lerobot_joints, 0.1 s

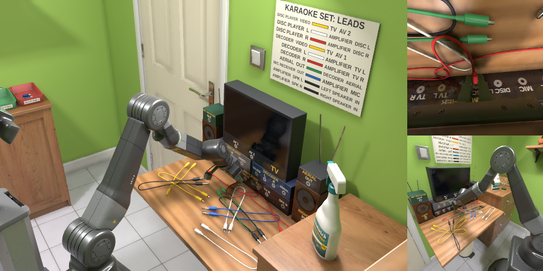R joints -1 47 82 -25 21 38, 726 -76 842, 53 -14 -84, 26 97 0, 10. Torso joints 365. Base. Camera -393 -850 1822, 66 57 -49, 65 -76 -1
{"j1.pos": -1.4, "j2.pos": 47.0, "j3.pos": 82.1, "j4.pos": -25.3, "j5.pos": 20.6, "j6.pos": 37.6, "grip.pos": 9, "t1.pos": 364.8, "forward.pos": 0.0, "left.pos": 0.0, "turn_left.pos": 0.0}

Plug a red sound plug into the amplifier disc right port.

{"j1.pos": -1.3, "j2.pos": 47.6, "j3.pos": 80.8, "j4.pos": -24.4, "j5.pos": 21.1, "j6.pos": 36.6, "grip.pos": 5, "t1.pos": 364.8, "forward.pos": 0.0, "left.pos": -0.2, "turn_left.pos": 0.0}
